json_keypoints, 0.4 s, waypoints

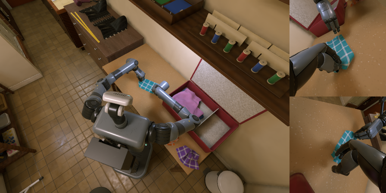R 546 -101 51, 20 -30 -93, 25 94 -25, 34, tips 16 21 123, 26 72 125, 6 72 125, -13 40 67. L 639 110 40, -2 1 -100, 9 100 1, 0, tips 17 -39 124, 24 -55 123, 6 -50 125, -14 -43 57. Base. Camera -125 -187 1218, 45 15 -88, 32 -95 0
{"right": {"points": [522.3, -65.6, 163.0, 539.7, -126.6, 57.6, 553.0, -75.7, 44.3], "thumb": [16.5, 21.4, 123.4], "index": [25.9, 72.5, 124.6], "middle": [5.6, 71.7, 124.8], "ring": [-13.1, 40.4, 66.5]}, "left": {"points": [640.7, 108.5, 159.8, 639.7, 119.7, 40.0, 637.9, 99.8, 39.8], "thumb": [16.8, -39.4, 124.4], "index": [24.2, -54.5, 123.2], "middle": [5.6, -49.7, 125.2], "ring": [-13.5, -42.5, 56.6]}, "base": [0.0, 0.0, 0.000]}

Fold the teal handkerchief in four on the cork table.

{"right": {"points": [521.8, -64.0, 157.2, 539.5, -124.8, 51.8, 552.9, -74.0, 38.7], "thumb": [16.8, 22.2, 123.5], "index": [25.8, 71.9, 125.0], "middle": [5.6, 71.8, 124.9], "ring": [-13.3, 40.3, 66.5]}, "left": {"points": [643.3, 106.5, 158.8, 642.3, 117.7, 38.9, 640.4, 97.8, 38.8], "thumb": [21.8, -76.9, 104.6], "index": [23.4, -41.1, 116.9], "middle": [5.6, -31.7, 114.5], "ring": [-13.3, -41.7, 57.1]}}
